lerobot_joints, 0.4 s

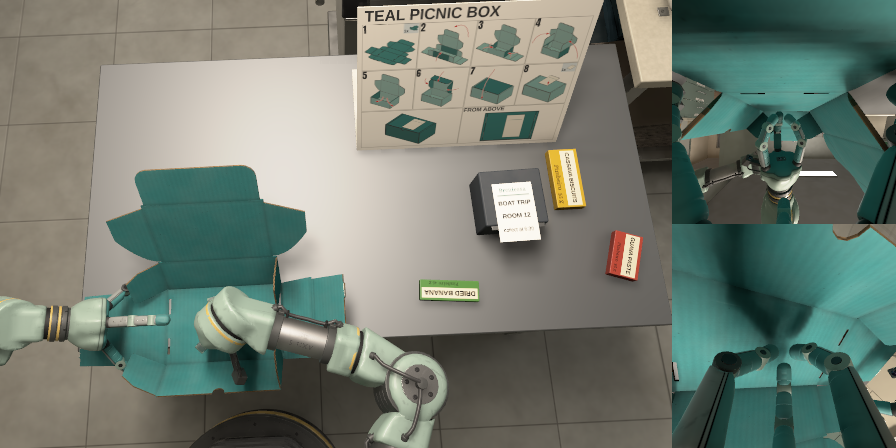R joints 76 27 -78 103 -127 99 146, 488 -34 32, 2 29 -96, 23 93 29, 15, tips 0 -16 147, 14 8 147, -13 8 146. L joints 52 42 -54 97 -89 72 43, 497 71 54, -2 -87 -50, 87 23 -44, 142, tips 0 108 127, 94 -54 130, -94 -54 130. Torso joints 334. Base. Camera 419 -253 1016, 25 -1 -97, -5 -100 0
{"right_j1.pos": 76.5, "right_j2.pos": 27.3, "right_j3.pos": -77.5, "right_j4.pos": 102.6, "right_j5.pos": -127.1, "right_j6.pos": 98.5, "right_j7.pos": 146.3, "right_grip.pos": 11, "right_thumb_x.pos": 0.0, "right_thumb_y.pos": -15.7, "right_thumb_z.pos": 146.5, "right_index_x.pos": 13.8, "right_index_y.pos": 8.0, "right_index_z.pos": 146.8, "right_middle_x.pos": -13.3, "right_middle_y.pos": 7.8, "right_middle_z.pos": 146.0, "left_j1.pos": 52.5, "left_j2.pos": 42.3, "left_j3.pos": -54.5, "left_j4.pos": 96.6, "left_j5.pos": -88.5, "left_j6.pos": 71.8, "left_j7.pos": 43.3, "left_grip.pos": 100, "left_thumb_x.pos": 0.0, "left_thumb_y.pos": 108.1, "left_thumb_z.pos": 127.4, "left_index_x.pos": 94.2, "left_index_y.pos": -54.1, "left_index_z.pos": 129.7, "left_middle_x.pos": -94.0, "left_middle_y.pos": -54.3, "left_middle_z.pos": 129.7, "t1.pos": 333.9, "forward.pos": 0.0, "left.pos": 0.0, "turn_left.pos": 0.0}

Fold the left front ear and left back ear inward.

{"right_j1.pos": 74.3, "right_j2.pos": 29.0, "right_j3.pos": -78.3, "right_j4.pos": 101.2, "right_j5.pos": -127.0, "right_j6.pos": 96.3, "right_j7.pos": 142.5, "right_grip.pos": 11, "right_thumb_x.pos": 0.0, "right_thumb_y.pos": -15.9, "right_thumb_z.pos": 146.6, "right_index_x.pos": 14.2, "right_index_y.pos": 8.4, "right_index_z.pos": 146.1, "right_middle_x.pos": -13.6, "right_middle_y.pos": 8.0, "right_middle_z.pos": 146.2, "left_j1.pos": 52.6, "left_j2.pos": 39.8, "left_j3.pos": -55.6, "left_j4.pos": 98.6, "left_j5.pos": -92.1, "left_j6.pos": 68.4, "left_j7.pos": 50.0, "left_grip.pos": 100, "left_thumb_x.pos": 0.0, "left_thumb_y.pos": 108.6, "left_thumb_z.pos": 126.8, "left_index_x.pos": 96.0, "left_index_y.pos": -55.7, "left_index_z.pos": 127.7, "left_middle_x.pos": -94.7, "left_middle_y.pos": -54.9, "left_middle_z.pos": 129.1, "t1.pos": 333.8, "forward.pos": 0.0, "left.pos": 0.0, "turn_left.pos": 0.0}
